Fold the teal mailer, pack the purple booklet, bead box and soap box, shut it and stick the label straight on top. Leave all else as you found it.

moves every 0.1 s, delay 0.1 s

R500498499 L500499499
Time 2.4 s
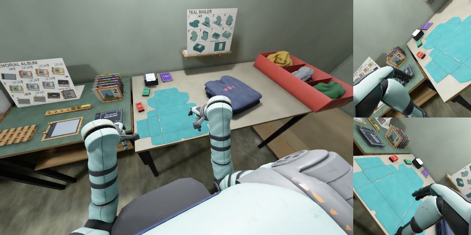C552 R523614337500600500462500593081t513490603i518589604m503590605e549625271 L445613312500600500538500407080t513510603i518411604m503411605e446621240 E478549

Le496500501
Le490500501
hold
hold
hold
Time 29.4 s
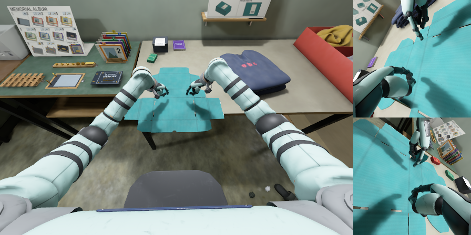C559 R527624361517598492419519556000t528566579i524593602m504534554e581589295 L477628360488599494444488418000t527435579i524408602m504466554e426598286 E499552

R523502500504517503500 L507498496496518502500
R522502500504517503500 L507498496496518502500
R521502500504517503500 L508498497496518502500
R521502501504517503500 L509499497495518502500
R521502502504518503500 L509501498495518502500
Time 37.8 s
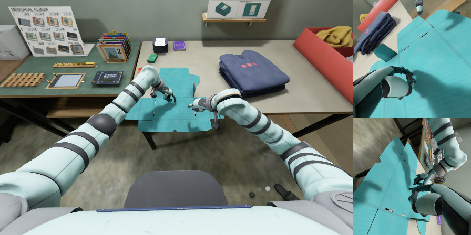C559 R528615332521591534412503547000t528566579i524592602m504534554e600599276 L484635360480598492409478464000t527435579i524408601m504466554e436591295 E499552

Li501498500
hold
Rt500497505i500502500m500500502 Li501497499
Rt500477520i498507496m500503516
Rt495441527i496513492m500523538
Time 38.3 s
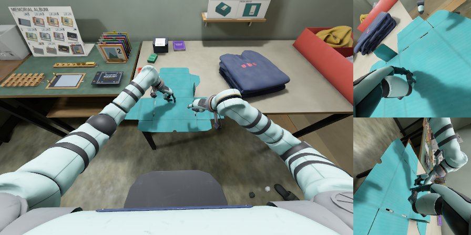C559 R528615332521591535411503546000t528564582i524594601m504534555e600599276 L484635360480598492409479464000t527435579i524408602m504466554e436591295 E499552

Rt488417512i494515490m499559540 Li501496498
Rt486423492i495512491m499571522
Rt490452485m499555503
Rt496477486 Li501497499
Rt499491493m500512495
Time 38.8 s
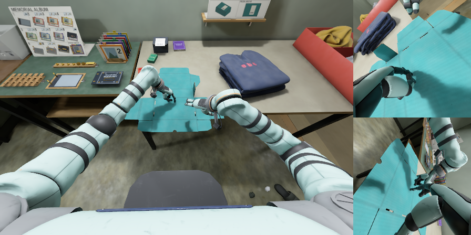C559 R528615332521591535411503546081t515475595i518610590m503603595e600599276 L484635360480598492409479464000t527435579i524408602m504466554e436591295 E499552

hold
R500500500t499500500i500498501m500500501
R499505492501498499500t498508507i500493506m500492506
R497513480503495499500t498512508i500488509m500488509
R494519469505493498500t499511507i500488509m500488508 Li501496498
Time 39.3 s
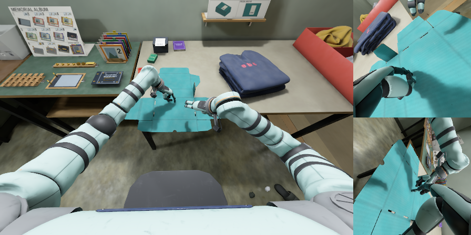C559 R527617330521591535411503545081t514470592i518608591m503607594e600599275 L484635360480598492409479464000t527435579i524408602m504466554e436591295 E499552

R492524461507491498500t500508504i500494504m500495503
R492526458507491498500i500495503m500496502
R492526458507491498500t500503502i500498501m500501500
R491529463507491497500t500500499i500494503m500496502 Li501497499
R489533469508492497500t500495497i500499501m500499501
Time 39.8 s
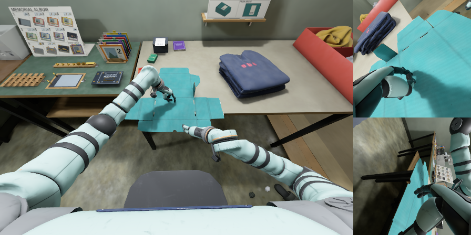C559 R522631308517584551404502529081t513483600i517596600m503597601e603607256 L484635360480598492409479464000t527435579i524407602m504466554e436591295 E499552

R489534486508495498500t500501500 L500510499
R491532505507498498500t500507503i500496502m500498501
R494524518504500499500t500499500i501500500m500501500
R497513526t500501501i500499500m500499500 Li502498499
R500504521500500500500t500498499i500503498m500501499
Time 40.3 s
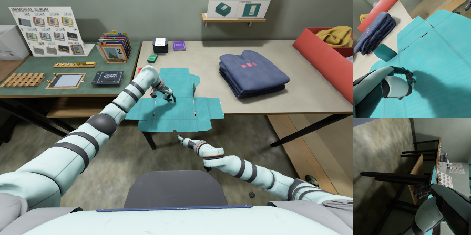C559 R518646306517577562403502524081t513485601i518593602m503595602e600612247 L484635360480598492409479464000t527435579i524407602m504466554e436591295 E499552

R501500510i500502499
Rm500501500
hold
Li501498500
hold
hold
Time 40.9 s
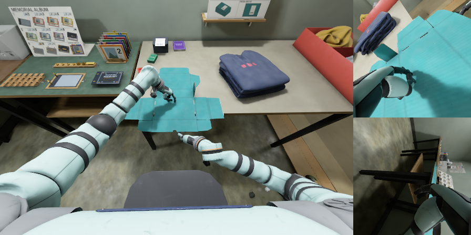C559 R517647311517577562403503524081t513483600i518596601m503596602e599612251 L484635360480598492409479464000t527435579i524408601m504466554e436591295 E499552

hold
hold
R500485501498500501500 Li501497499
R500471502496500501500
R500465507491500502500 Li501497498
R501463514487501503500 Li501498499
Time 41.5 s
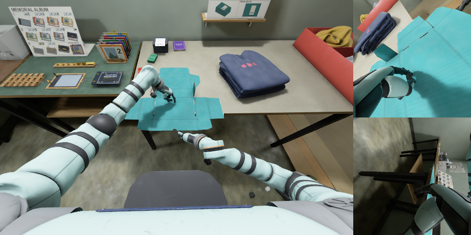C559 R517642311517578560403503524081t513483600i518595601m505595602e600611254 L484635360480598492409479464000t527435579i524408602m504466554e436591295 E499552

R501465521484501503500 Li501498498
R500470527481502502500 Li501498499
R499477531480503500500m496502499
R499484535481503500500 Li501497499
R499491537481503499500m495502499
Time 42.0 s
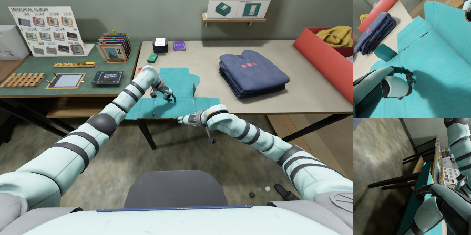C559 R517626321517593533403509524081t513483600i518595601m506595603e597601276 L484635360480598492409479464000t527435579i524407601m504466554e436591295 E499552

R499498536482502499500m495503499 Li501498500
R499506527487502500500 Li502498500
R500513517492502500500m494504499 Li502499500
R501517509496502499500m494504499 Li501500500
R502518506497501499500
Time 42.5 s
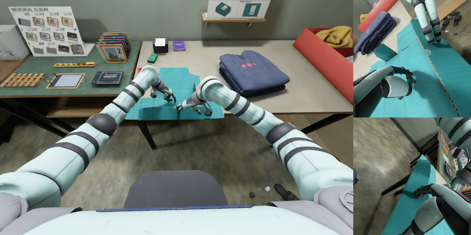C559 R516627335518598505404517522081t513483600i518595601m504593602e589593290 L484635360480598492409479464000t527435579i524406601m504466554e436591295 E499552

R502517505m495506500 Li502501501
Li503502501
Rm495507502 Li504503501
Rm496508502 Li504502501
Li504503501
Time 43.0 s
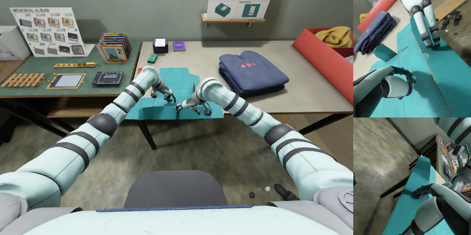C559 R515629337515599505403514521081t513483600i518595601m503593599e589594290 L484635360480598492409478464000t527435579i522406601m504466554e436591296 E499552

Rm496508502 Li504503501
Rm497509502 Li505503501
R502513504m497510501 Li505504501
R502513504
R502513504497502494500m497511500
Rm497511500 Li505504502
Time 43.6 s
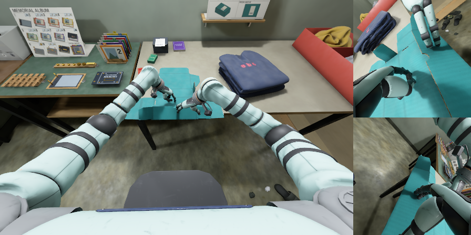C559 R515629337515599506403513521081t513483600i518595601m503593602e589594290 L484635361480598492410478463000t527435579i523406601m504466554e436591296 E499552

Rm497512500 Li506505502
hold
Li506504501
Li506504501
Rm497512498 Li506504501
Rm497513498 Li506505501
hold
Li507505501
Rm496514497
Li507506502
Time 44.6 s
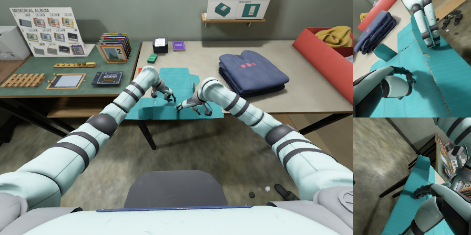C559 R515629337515599506403513522081t513483600i518595601m504595603e589594290 L484635361480598492410478463000t527435579i524407602m504466554e435591296 E499552

hold
Rm496514497
hold
Rm496514496
Rm496515496
R500512503497502494500
R501503496498508495500
R503493489499514497500e506501496
R506487484500517499500
R509486479500519500500m496505498
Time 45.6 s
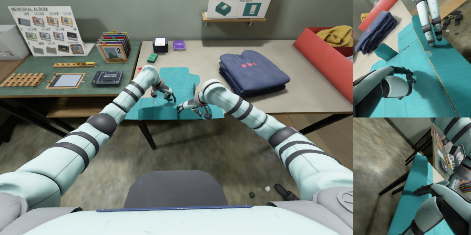C559 R517626332516599504407513535081t513483600i518595601m502607600e592595286 L484635360480598492410479463000t527435579i527408602m504466554e436591294 E499552

R514492475499519500500m498500500
R517500473498519500500m499497501
R518504473498519501500m500494502 Li503506502
R517505474497519501500t501500500m501493502 Li503506502
R518505478497519501500m501490502e512507478 Li502506502
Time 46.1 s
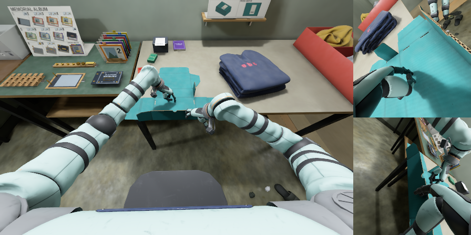C559 R525624318514599497425512565081t513483600i518595601m501606600e601596277 L484635360480598492410479463000t527435579i526408602m504466554e436591294 E499552

R518505484498519501500m502491502e510506478
R519504490498518501500m502494501e510503481
R519503494498518501500 Li502506501
R519504497499518501500
R519503499499518501500 Li502506501
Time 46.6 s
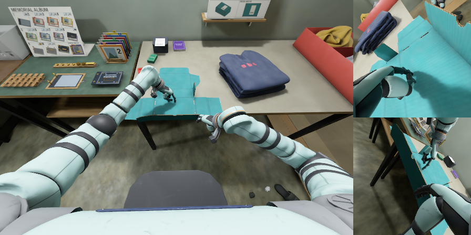C559 R535627311508599490452513587081t514483600i518595601m503596602e608598266 L484635360480598492409479463000t527435579i525408602m504466554e436591294 E499552

R519503500499518502500t499500500 Li501506502
R517503500499517501500 Li501505502
R510501500499511500500
R503500500
hold
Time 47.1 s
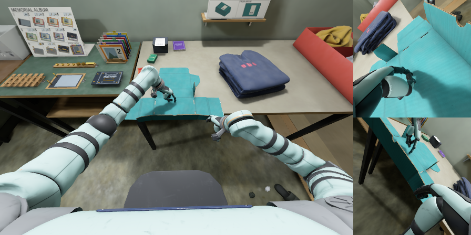C559 R543628311503599486477514596081t513483600i518595601m503596602e611599260 L484635360480598492409479464000t527435579i525408601m504466554e436591295 E499552

hold
Li501506503
hold
R499499500
hold
R499500500 Li502505502
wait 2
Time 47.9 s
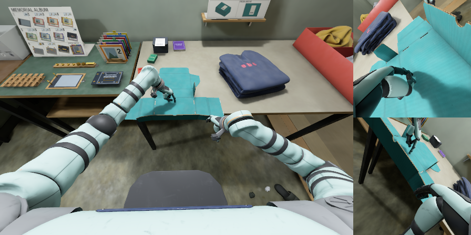C559 R543628311503599486477514596081t513483600i518595601m503596602e611599260 L484635360480598492409479464000t527435579i524408603m504466554e436591295 E499552

Li501504501
R499498509500501500500t500505503i500494503m500494503
R498496526500503500500t500510505i500489505m500489504
R495495537500503500500t500511504i500489504m500488503
R491496541t500512503i500490502m500489501 Li502504501
R484496538t500509501i500491501m500489500
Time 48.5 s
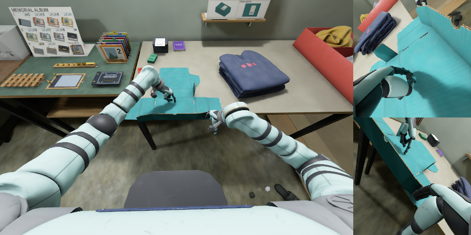C559 R542628318503599486480514597081t513488603i518589604m503588605e607599267 L484635360480598492409479464000t527435579i524408602m504466554e436591295 E499552

R476497531t500505500i500488500m500489500
R472498522t500503500i500488500m500488500 Li501504501
R470499514t500506500i500490500m500488500
R471499506t500511500i500489500m500488500
R475500500t500512500i500488500m500488500 Li501504501
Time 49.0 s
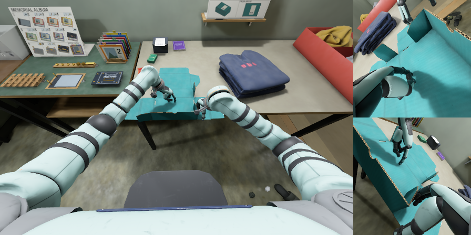C559 R529627335503599486480514597056t513500605i517569605m503569605e593599281 L484635360480598492409479464000t527435579i524408602m504466554e436591294 E499552

R480500496t500511500i500488500m500489500
R485500495t500511500i501497500m500494500 Li501505501
R489501495t500511500i501502500m500496500 Li501504502
R492501496t500501500i500498500m500499500 Li501504502
R494501498t501500499i500492498m500498499
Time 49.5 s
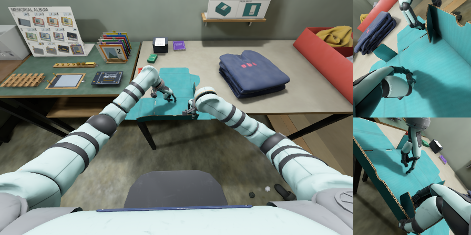C559 R519627333503599487480514597028t512516605i518558606m503555606e586601283 L484635360480598492409479464000t527435579i524408601m504466554e436591294 E499552

R496501500t500499499i500493499 Li501506502
R497500501t500504499i500493499m500496499 Li501505502
R498500502
Li501506502
Rt501503500i500497499m500498500 Li501505502
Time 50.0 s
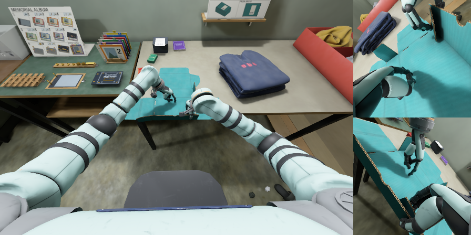C559 R516628333503599486480514597021t512518604i518551605m503552605e584601284 L484635360480598492409479464000t527435579i524408602m504466554e436591294 E499552

Rt501503500
Ri500497500m500498500
Rt501504500i500497500
Ri500497500m500498500
Ri500497499
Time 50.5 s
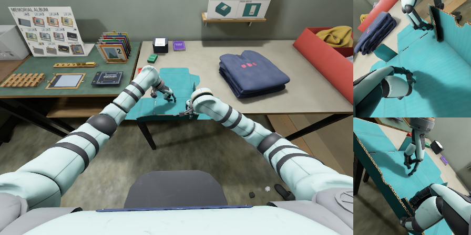C559 R516628333503599487480514597017t513520604i518549605m503549604e584601284 L484635360480598492409479464000t527435579i524408602m504466554e436591295 E499552

Ri500497499m500498500
R501494503500498500500t500501500i500499500m500499500
R503485507500495500500t500499500i500501500m500501500
R506477509501491501500i500502500m500503500
R509472507502488501500t500498500i500503500m500504500
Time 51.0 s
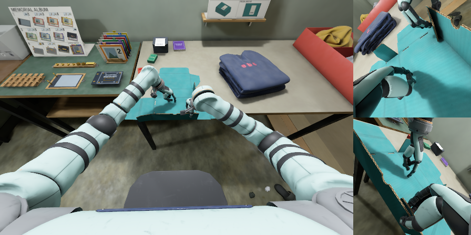C559 R517625334503599487477514596015t513520604i518548605m503547605e585600285 L484635360480598492409479464000t527435579i524408602m504466554e436591295 E499552

R510474507503486500500t499498500i500503500m500504500
R509481511504484499500t500496500i500507501m500507501 Li500506502
R507489515505484499500t499496500i500511501m500510501
R504495518506484498500t500498500i500509500
R503498520507484497500t500501500i500506500m500506500
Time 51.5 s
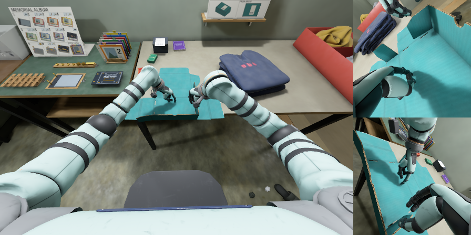C559 R521614339506600494454508588025t513516604i518554605m503554605e591593288 L484635360480598492409479464000t527435579i524408602m504466554e436591294 E499552

R502499520507484498500
R502500520506483498500e499500502 Li501505502
R503500520506483498500
R502500519507484498500 L499503498
R502499519507484498500 L501491497
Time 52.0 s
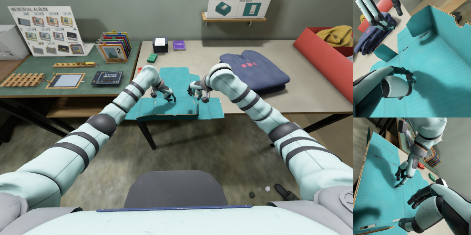C559 R523613351510599510426501567032t513517604i518561605m503562605e591591290 L484635360481598492409479464000t527435579i524408602m504466554e436591294 E499552

R503499519506484498500 L510485492
R503498518507484497500 L522486484i500499500
R503498516507484497500 L524495482i499496499
R502499516507484498500 L515505488i499496498e505499499
R502500518507483498500 L507513494e502498500
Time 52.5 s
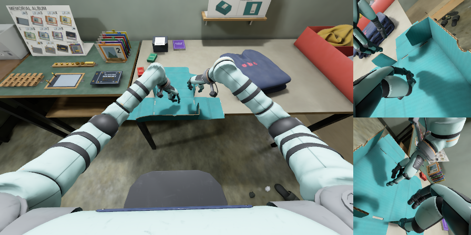C559 R524613362509597525409498541032t513517604i518561605m503562605e590588291 L492630354476597490410474464000t527435579i525410603m504466554e438591293 E499552

R502500519507483498500 L502517498
R502500519507484498500 L500513499
R503502520507484497500 L498512498i500497500
R503509521505486497500 Li501497500
R502518521504489498500
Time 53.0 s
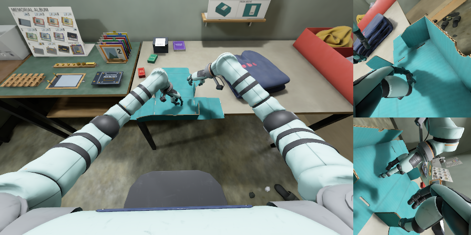C559 R525613373503593538401498513032t513517604i518561605m503562605e585585297 L494635354478597491410477464000t527435579i523410602m504466554e438592294 E499552

R501524518503492499500
R501525514501496500500
R501520509
R501509504
Li501496498
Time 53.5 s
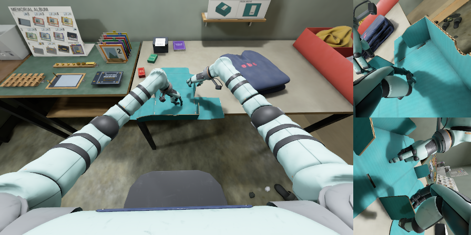C559 R526625382498591542400499497032t513517604i518561605m503562605e576585300 L494635354481598491409479464000t527435579i524410603m504466554e438592294 E499552

hold
Li501495498
hold
Li502494498
R502499501
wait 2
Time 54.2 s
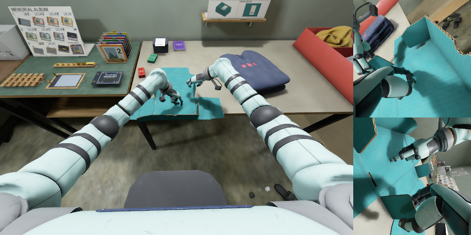C559 R526626383499591542400500498032t513517604i518561605m503562605e576585301 L494635354480598491409479464000t527435579i524410602m504466554e438592294 E499552

hold
Rt500505500i500494500m500495500 Li501494498
Li501493498
Rt500505500i500494500m500495500
Rt500504500i500494500m500495500 Li502492497
Rt499504500i500494500m500495500
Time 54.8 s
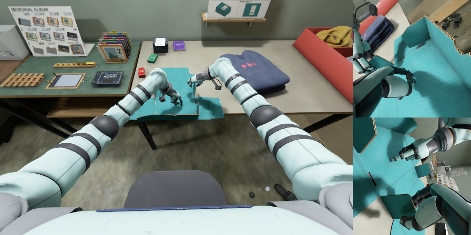C559 R526625383499591542400500498023t513521604i518556606m503557605e576585301 L494635354480598492409479464000t527435579i524409603m504466554e438592294 E499552

Rt499504500i500494500m500495500
Rt500504500i500494500m500495500
Rt500504500i500494500m500495500 Li502492496
Rt500504500i500493500m500495500
Rt500505500i500494499m500495500 Li502491496
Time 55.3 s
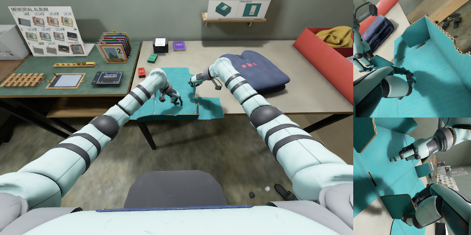C559 R526625383499591542400500498010t513526604i518548606m503550605e576585301 L494635354480598491409479464000t527435579i524409602m504466554e438592294 E499552

Rt500505500m500495500 Li501492497
Rt500505500m500495500 Li501491497
R502497496499503500500t500504499i500497499m500499499 Li501492497
R502492489497509500500t501509496i499492497m500499498 Li502491496
R502490482495513501500t502515494i499488495m500497497
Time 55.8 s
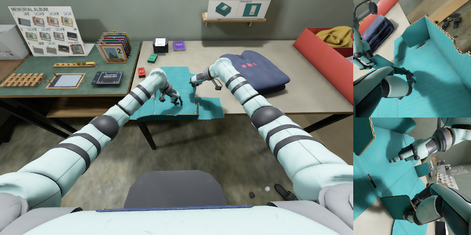C559 R526624382501591541400500502001t512530605i518543606m503544605e577585300 L494635354480598491409479464000t527435579i524409602m504466554e438592294 E499552

R502491478495514501500t503515494m500496498
R501494476495513501500t503515494i498489495m500495498 Li501491496
R500497475495513502500 Li499494497
R500501475495513502500t505515494 Li498495498
R500505476495513501500m501495498 Li496497499
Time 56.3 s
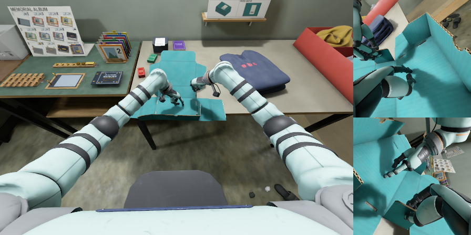C559 R527622370508594533403499525000t510532604i520540605m503544605e587589293 L494635353480598491409478465000t527435579i529402599m504466554e438592293 E499552

R500509478495513501500 Li497498500
R501513479495513502500t508514495i497490496 Li496499500
R501513485496509502500 Li495501501
R501508493498504501500t509514495i496489495 Li495504502
Li494504502
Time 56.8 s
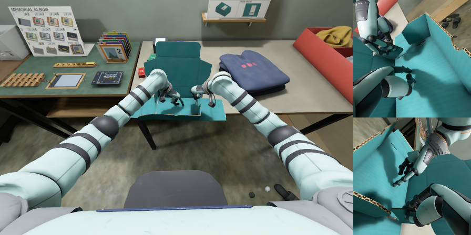C559 R527626359512596524412499547000t509532603i521539605m503545605e592594287 L494636353480598491409478465000t527435579i528400599m504466554e438592294 E499552

Rt510515494 Li494505502
Li493505502
R500506501t510514495i498491496
R499513502t511513495i498492496 Li493506503
R497518503t510512496m500495498 Li493507503
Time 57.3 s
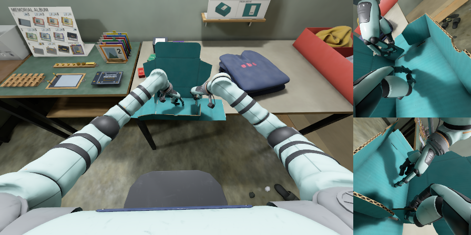C559 R526627359511596524412499547000t510532604i518540605m503545605e591595287 L494636354480598491409478465000t527435579i526401599m504466554e438592294 E499552

R495520506499501499500i499493497 Li493508504
R491518509499502500500t505512496i500494498m500497499 L498499502
R489517509499502500500t502512496 L498485503i494509504
R489515507500502499500t499511496i499491496m500499499 L493470498500497503500i496510504
R492515503t498510497 L484461488500494501500i502503501
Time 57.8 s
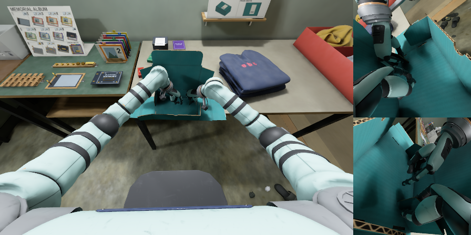C559 R521635361512597522413500550000t518532604i518542606m503542604e586597286 L494631353477597490410475464000t527435579i519409602m504466554e438591294 E499552

R496512499 L474462479500492500500i504499500
R499511498500500500500t496511496i499493497 L466468475501490499500i505497499
L462473474500489498500i503497499
R499511499 L461475474499488498500
L460481472500488498500
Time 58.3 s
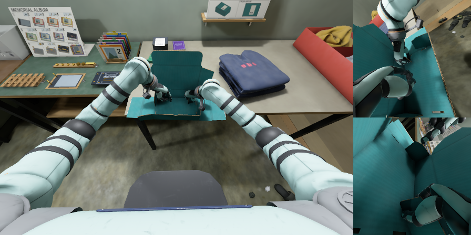C559 R520636362512597523414499551000t516530604i517541605m503542603e583598288 L478613341481598489417479448000t527435579i524408602m504466554e418591290 E499552

L460490469501489498500
L460498467501490498500e460506465
L459504466500491497500e463509458
L462507468500492498500e467508456
L468506473501493498500
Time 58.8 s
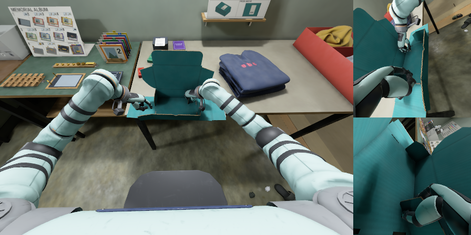C559 R520636362512597523414499551000t516530604i517541605m503542603e583598288 L457611323489599489428485432000t527435579i524408602m504466554e395593273 E499552

L478504481501495499500
L490502492
L498500499
hold
hold
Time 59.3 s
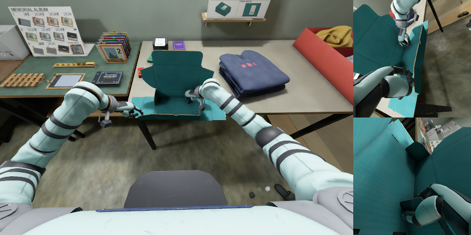C559 R520636362512597523414499551000t516530604i517541605m503542603e583598288 L449613317490599490432486428000t527435579i524408602m504466554e387594260 E499552

hold
R500510499
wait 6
Lt500502502i500499499
Lt501517517i499494497m500499512
Lt496551528i496488493m500483535
Lt489581516i494485490m499448543
Lt487576499i495487490m499427526
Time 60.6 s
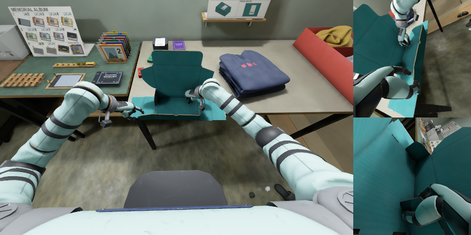C559 R520636362512597523414499551000t516530604i517541605m503542603e583598288 L449613317490599490432486428017t527461602i522400598m504462576e387594260 E499552

Lt490553486
Lt495528485m500470495
Lt500512491m500486494
Lt498505496
Lt498502497
